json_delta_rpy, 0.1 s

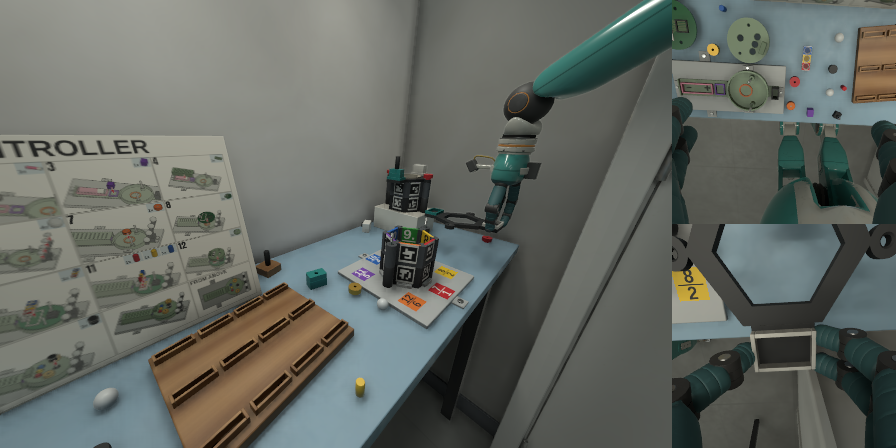R 288 -640 113, 1 0 -100, -1 -100 0, 38, tips 0 -28 145, 12 28 147, -12 28 146. L 415 143 322, 0 0 -100, 0 -100 0, 126, tips 0 75 145, 12 -74 147, -12 -74 147. Base. Head -42 21. Camera 177 -62 288, 69 -63 -36, -67 -74 0

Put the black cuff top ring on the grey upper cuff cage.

{"right": {"position": {"x": 2.8, "y": 15.6, "z": 17.0}, "grip": 0.19}}
